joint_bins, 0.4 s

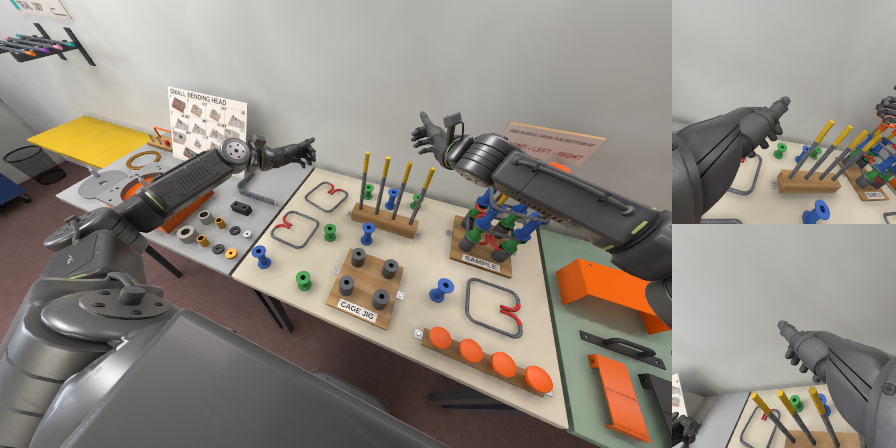R joints 86 26 -88 88 40 -30 123, 645 73 347, 15 89 -44, 99 -17 0, 0, tips 54 81 67, 19 68 89, 4 70 93, -11 66 89, -26 57 76. L joints 30 65 -31 92 117 -34 22, 578 297 260, 15 -89 -44, -99 -17 0, 0, tips 54 -81 67, 19 -68 88, 4 -71 94, -11 -66 89, -26 -58 77. Torso joints 797. Base. Camera 124 32 642, 58 25 -78, 40 -92 0

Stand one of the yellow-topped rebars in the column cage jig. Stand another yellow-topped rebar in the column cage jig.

68 112 189 116 56 151 161 0 128 128 128 128 128 128 128 128 128 128 128 128 128 128 128 128 59 152 72 154 122 80 0 128 128 128 128 128 128 128 128 128 128 128 128 128 128 128 128 128 128 128
